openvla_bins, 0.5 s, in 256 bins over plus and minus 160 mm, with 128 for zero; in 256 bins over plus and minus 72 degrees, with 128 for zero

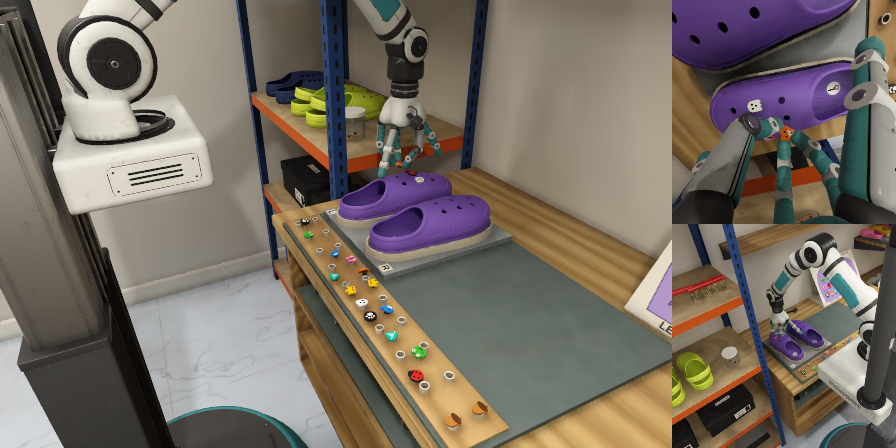R 149 -147 1056, 1 88 48, -69 -34 64, 17, tips 0 -15 147, 106 -34 136, 10 14 146, -10 14 146, -100 -33 139. Base. Camera 541, -5 -87 -49

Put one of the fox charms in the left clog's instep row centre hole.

128 134 130 126 127 129 3 128 128 128 128 128 128 128 128 128 128 128 128 128 128 128 128 128 128
